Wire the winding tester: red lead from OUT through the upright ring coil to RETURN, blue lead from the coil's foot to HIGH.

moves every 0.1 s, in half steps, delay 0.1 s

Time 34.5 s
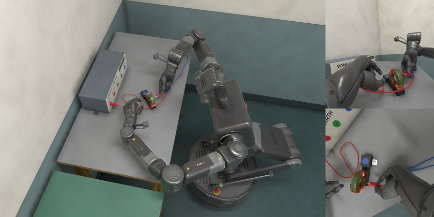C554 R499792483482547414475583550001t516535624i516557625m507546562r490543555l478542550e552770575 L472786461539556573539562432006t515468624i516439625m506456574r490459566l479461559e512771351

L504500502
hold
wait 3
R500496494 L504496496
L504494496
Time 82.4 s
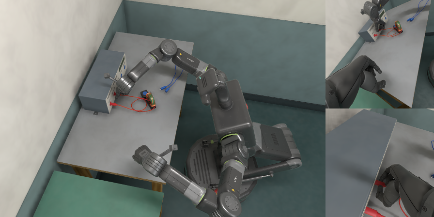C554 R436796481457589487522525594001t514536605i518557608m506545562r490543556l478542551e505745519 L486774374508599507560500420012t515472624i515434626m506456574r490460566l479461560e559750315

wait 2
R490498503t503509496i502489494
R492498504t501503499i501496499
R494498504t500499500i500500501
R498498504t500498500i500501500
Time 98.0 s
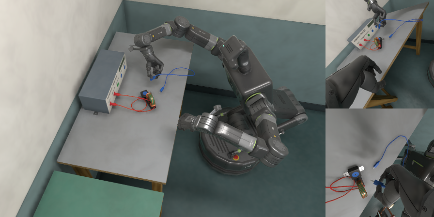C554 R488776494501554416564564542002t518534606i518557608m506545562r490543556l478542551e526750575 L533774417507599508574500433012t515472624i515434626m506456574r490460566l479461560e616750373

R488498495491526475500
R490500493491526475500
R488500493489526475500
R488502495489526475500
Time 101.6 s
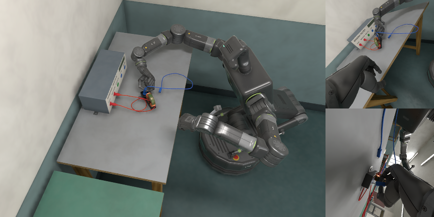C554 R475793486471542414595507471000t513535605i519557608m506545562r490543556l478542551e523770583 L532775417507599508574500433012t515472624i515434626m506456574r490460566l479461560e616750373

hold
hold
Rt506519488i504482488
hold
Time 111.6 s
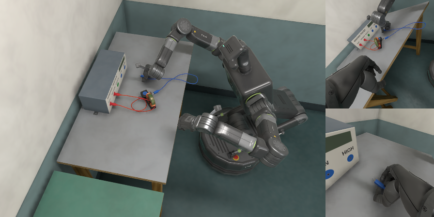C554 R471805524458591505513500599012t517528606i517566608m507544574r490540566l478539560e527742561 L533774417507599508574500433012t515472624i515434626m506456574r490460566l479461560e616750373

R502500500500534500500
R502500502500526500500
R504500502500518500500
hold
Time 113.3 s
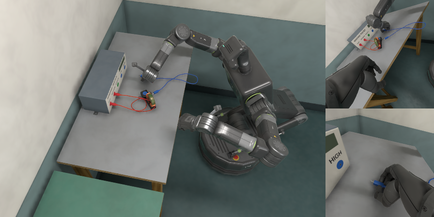C554 R472805524461591516537500593002t518534606i519557607m507544573r490540565l479539558e525745554 L533774417507599508574500433012t515472624i515434626m506456574r490460566l479461560e616750373

Rt502520488i504481488m500500497r500500497
Rm500500497r500500497l500500498
Rm500500497r500500497l500500498
Rm500500497r500500497l500500498
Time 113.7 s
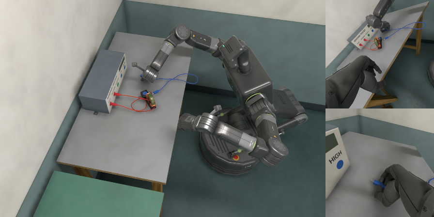C554 R472805524461591516537500593001t518534606i519557608m507544569r491540561l479539555e525745554 L533774417507599508574500433012t515472624i515434626m506456574r490460566l479461560e616750373

R504486502
R508466500498502500500m500500497r499501498l500501498
R516448495492506498500
R529438488482514493500e518468501
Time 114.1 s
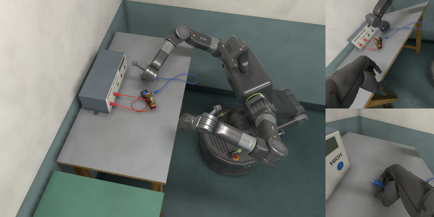C554 R473801524461591515538501593001t518534606i519557608m507544565r490540558l479540553e526742554 L533774417507599508574500433012t515472624i515434626m506456574r490460566l479461560e616750373

R533440484474518491500m500501498r500501499l500501499e520464499
R531452484472520490500
R527464483472522490500
R523470485470524490500r500502499
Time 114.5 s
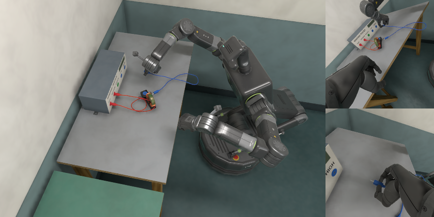C554 R479791520467594505549513586002t518534606i519557608m507545563r490541557l478541552e530737555 L533774417507599508574500433012t515472624i515434626m506456574r490460566l479461560e616750373

R521472485470522490500
R519476485470522490500
R517478485471522488500
R515482487471522488500
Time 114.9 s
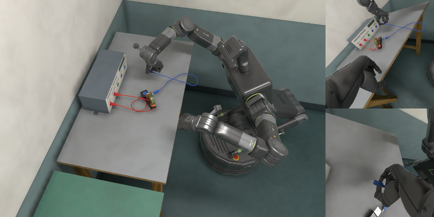C554 R483785515474596489564526572002t518534606i519557608m507545563r490543556l478541551e530737559 L533774417507599508574500433012t515472624i515434626m506456574r490460566l479461560e616750373

R513484485470522490500
R511484487470522490500
R511486487472520490500
R509488484470522490500
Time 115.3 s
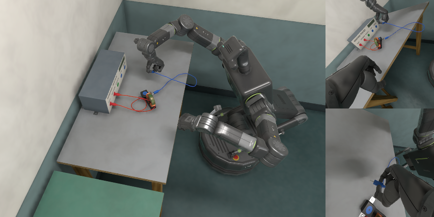C554 R486781511478593470578535551002t518534606i519557608m507545563r490543556l478541551e529739565 L533774417507599508574500433012t515472624i515434626m506456574r490460566l479461560e616750373

R507490484470522490500
R505490484470522490500e499508524
R503490484470522490500
R501490484470520490500
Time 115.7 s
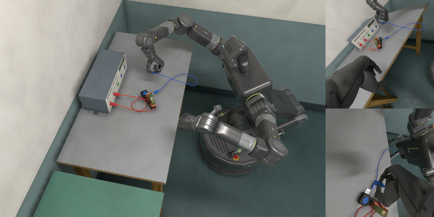C554 R487779506478587456587538532002t518534606i519557608m507545563r490543556l478541551e529740570 L533774417507599508574500433012t515472624i515434626m506456574r490460566l479461560e616750373

R499494484470520490500
R499496482470522490500
R497496482470522490500
R495496482470522490500
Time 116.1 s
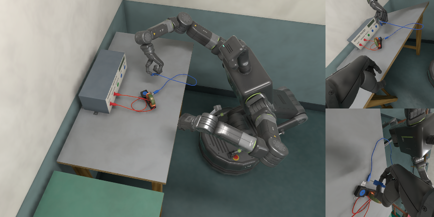C554 R487778502476578442593536510002t518534606i519557608m507545563r490543556l478541551e529744577 L533774417507599508574500433012t515472624i515434626m506456574r490460566l479461560e616750373

R493500482470522490500
R493500482470522490500
R491502481470520490500
R487504479470520490500
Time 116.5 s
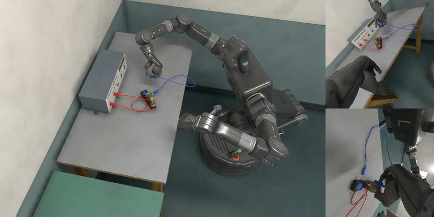C554 R485777497471566431595528486002t518534606i519557608m507545563r490543556l478541551e529750584 L533774417507599508574500433012t515472624i515434626m506456574r490460566l479461560e616750373

R485508479470522490500
R481512479470522490500
R479518477470522490500
R473530474472520490500
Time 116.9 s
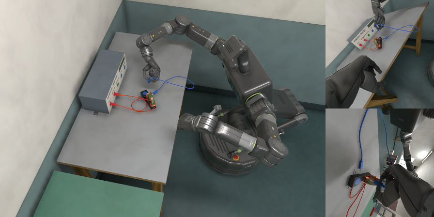C554 R480779491462551423592514464002t518534606i519557608m507545563r490543556l478541551e528759590 L533774417507599508574500433012t515472624i515434626m506456574r490460566l479461560e616750373

R475538479478516495500
R483540487488508497500
R494530494
R500512498498500500500
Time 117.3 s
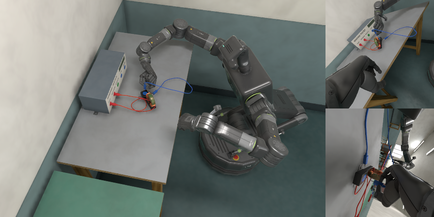C554 R475787487457543421589505454002t518534606i519557608m507545563r490543556l478541551e526767590 L533774417507599508574500433012t515472624i515434626m506456574r490460566l479461560e616750373

hold
hold
R502498502
R502500502
R502504500500500502500
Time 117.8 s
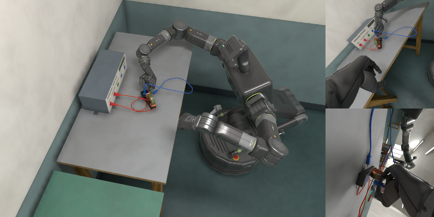C554 R475788486457542420589505454002t518534606i519557608m507545563r490543556l478541551e526767590 L533774417507599508574500433012t515472624i515434626m506456574r490460566l479461560e616750373

R504506500
R502506500
R502506502
R502508502
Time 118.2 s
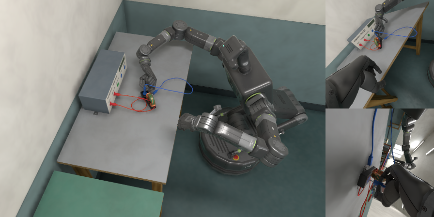C554 R475790486456542420589505454002t518534606i519557608m507545563r490543556l478541551e526768590 L533774417507599508574500433012t515472624i515434626m506456574r490460566l479461560e616750373

R502508502
R502508500
R502512500502500500500
R500512502
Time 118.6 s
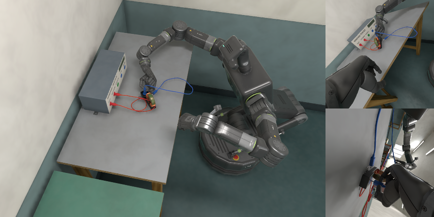C554 R475792486456542420589506454002t518534606i519557608m507545563r490543556l478541551e526769590 L533774417507599508574500433012t515472624i515434626m506456574r490460566l479461560e616750373

R500514504
R500514504
R502498502500500500500
hold
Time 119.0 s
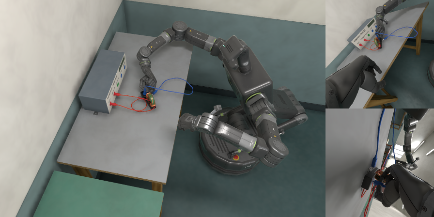C554 R475793486456542420589506454002t517534606i519557608m507545563r490543556l478541551e526770590 L533774417507599508574500433012t515472624i515434626m506456574r490460566l479461560e616750373

hold
hold
hold
hold
hold
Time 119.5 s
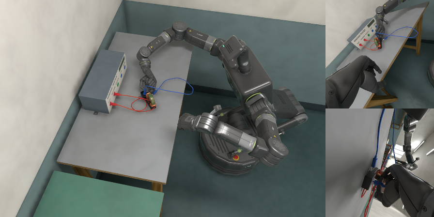C554 R475793486456542421589506454002t518534606i519557608m507545563r490543556l478541551e526769590 L533774417507599508574500433012t515472624i515434626m506456574r490460566l479461560e616750373

R500500502
R500504502
R500508502
R500512502
R498514502
R498518502
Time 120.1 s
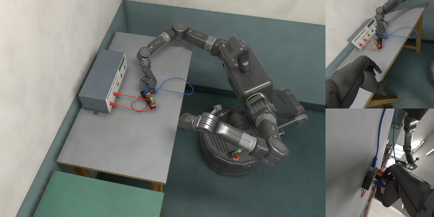C554 R475793486456541420589506454002t517535606i518557608m507545563r490543556l478541551e526770590 L533774417507599508574500433012t515472624i515434626m506456574r490460566l479461560e616750373

R498520502
R498522504
R500520504
hold
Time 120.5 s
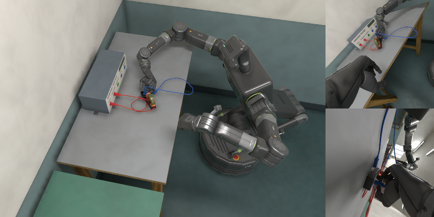C554 R475795486456541420589506454002t517535606i518557608m507545563r490543556l478541551e526771590 L533774417507599508574500433012t515472624i515434626m506456574r490460566l479461560e616750373

hold
R500514504t502512493i503487492
R500512502t500502499i500497499
R500510502t500499500i500501500
R500508502t500498500i500501500
R500502502t501497501i500502500
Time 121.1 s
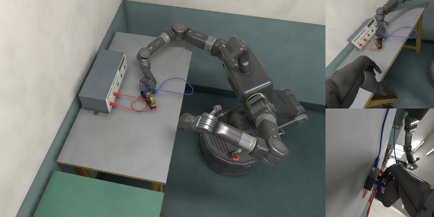C554 R475795486456542420589506454002t516535606i518558609m507545563r490543556l478541551e526771590 L533774417507599508574500433012t515472624i515434626m506456574r490460566l479461560e616750373

R502494504t501496501i500502500
R509482517t500493501i499508499m500499503r500499502l500499502
R518472531502498502500t500496500m500499506r500499504l501497503
R526464545506490508500i499505499m500500507r500497505l500498505
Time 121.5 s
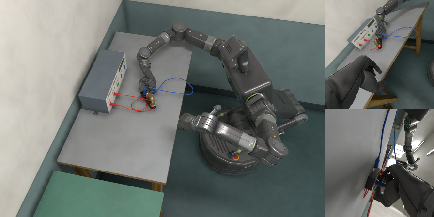C554 R475794489456542421589506454011t517528607i518565608m507544564r490542557l478541552e527770593 L533774417507599508574500433012t515472624i515434626m506456574r490460566l479461560e616750373

R527460552511482515500i500500499m500500506r500499506
R522468545513478519500i500499500m500500505l500500502
R516478533515476521500m500499504r500501503l501500502
R511484525517474521500r500500502
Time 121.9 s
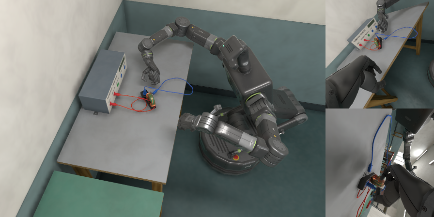C554 R480787498462544419592520467013t517527606i517567608m507544572r490541564l478539557e530765597 L533774417507599508574500433012t515472624i515434626m506456574r490460566l479461560e616750373

R509486521517472521500r500500502l501500502
R509488519517474521500l500500502
R509490517515474523500
R509492515515474523500
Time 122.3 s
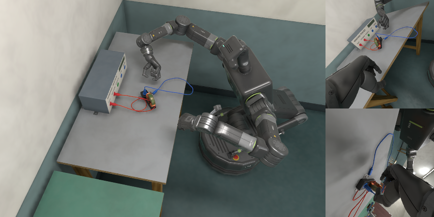C554 R483785503471548417592538489012t517528606i517567608m507543574r490541566l479539559e530761594 L533774417507599508574500433012t515472624i515434626m506456574r490460566l479461560e616750373

R507494512517474521500e495476478
R505494510517474521500e497474478
R507494510517474521500
R505496510515476521500
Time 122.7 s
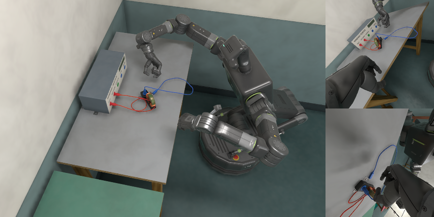C554 R484784505478553418586551510012t517528606i517567608m507543574r490541566l479539559e529757591 L533774417507599508574500433012t515472624i515434626m506456574r490460566l479461560e616749373

R506496508515476523500
R508498508517474523500
R506498506517474521500
R506498506515474521500
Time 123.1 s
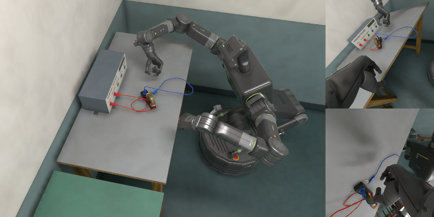C554 R485784507484559421572561532012t517528606i517567608m507543574r490541566l479539559e529753588 L533774417507599508574500433012t515472624i515434626m506456574r490460566l479461560e616750373

R506498504515474521500
R506498504517474521500
R506500504517476523500
R506500502517476523500
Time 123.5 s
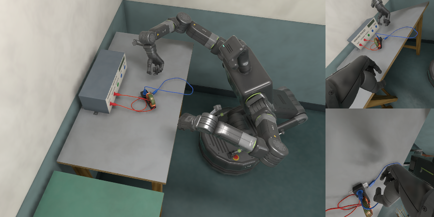C554 R486784508490567427551567554012t517528606i517567608m507543574r490541566l479539559e529749585 L533774417507599508574500433012t515472624i515434626m506456574r490460566l479461560e616750373

R506500502515474521500
R506500502515474521500
R506502502515474521500e504484492
R506502500515474523500
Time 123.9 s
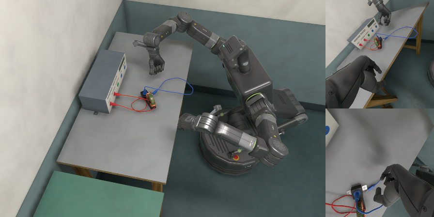C554 R487785509492573432531566568012t517528606i517567608m507543574r490541566l479539559e530748584 L533774417507599508574500433012t515472624i515434626m506456574r490460566l479461560e616750373

R506502498517474523500
R504504498517476521500
R504504498515476521500
R506504498515474523500
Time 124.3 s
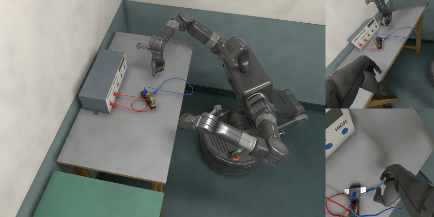C554 R488786508491580441503560580012t517528606i517567608m507543574r490541566l479539559e531744582 L533774417507599508574500433012t515472624i515434626m506456574r490460566l479461560e616749373

R506504498515474523500
R506504498515474521500
R506506496517474521500
R506508494517476521500
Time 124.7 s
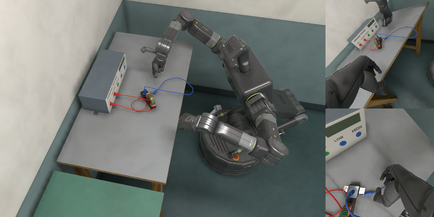C554 R489788508489585448478548585012t517528606i517567608m507543574r490541566l479539559e532742582 L533774417507599508574500433012t515472624i515434626m506456574r490460566l479461560e616749373

R506508494515476523500
R504508494515474523500
R504510492515474521500e504490496
R507512490515474521500
